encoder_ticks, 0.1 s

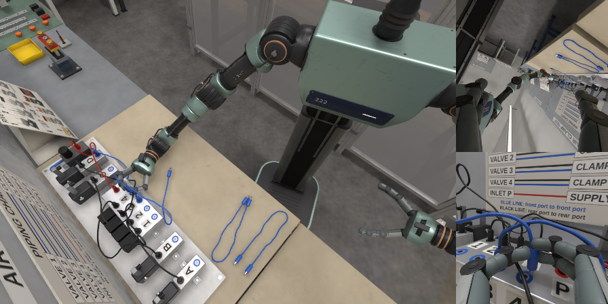R joints 2 38 37 3 55 117, 516 -604 917, 100 0 9, -2 -99 16, 2, tips 0 -10 127, 12 7 129, -12 12 132. L joints -14 50 115 -62 86 27, 301 187 1058, -23 -91 -35, 93 -10 -36, 126, tips 0 75 145, 12 -74 147, -12 -74 147. Torso joints 803. Base. Camera 693 -143 1780, -48 -18 -86, -39 92 2
2069,2484,2473,2079,2676,3382,2,0,-10,127,12,7,129,-12,12,132,1886,2617,3360,1337,3030,2352,126,0,75,145,12,-74,147,-12,-74,147,803,0,0,2048

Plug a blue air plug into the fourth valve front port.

2076,2480,2460,2073,2683,3382,0,0,6,117,12,-5,121,-12,-7,120,1885,2617,3360,1337,3029,2352,126,0,75,145,12,-74,147,-12,-74,147,803,0,0,2048
